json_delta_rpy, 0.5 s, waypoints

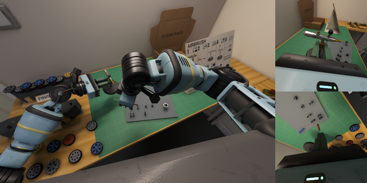R 427 -25 968, 21 13 -97, -89 43 -14, 0. L 573 48 971, 41 -89 -21, -91 -38 -15, 13. Base. Head -11 50. Camera 172 -15 1344, 62 -13 -77, -20 -98 0

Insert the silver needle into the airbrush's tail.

{"right": {"position": {"x": 11.6, "y": 16.5, "z": 17.4}, "rotation": {"roll": 8.3, "pitch": 10.1, "yaw": -36.8}}, "left": {"position": {"x": -0.2, "y": 0.0, "z": 1.5}, "rotation": {"roll": -0.3, "pitch": 0.2, "yaw": 0.0}, "grip": 0.00}, "base": {"forward": 0.0, "left": 0.1, "turn_left": 0.0}, "head": {"pan": 0.1, "tilt": 0.0}}
